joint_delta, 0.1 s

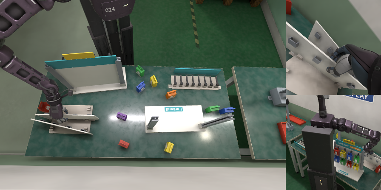R joints 12 76 -77 96 -18 -35 125, 298 -427 106, 0 0 -100, 91 -42 0, 23, tips 13 21 105, 20 57 105, 5 58 105, -8 34 56, -18 33 51. Torso joints 823. Base. Camera 615 -139 920, -30 18 -94, 41 91 4

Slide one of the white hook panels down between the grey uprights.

R503500500501505499496499t500501499i499500500m500499500r500500500l500500499 B500500500
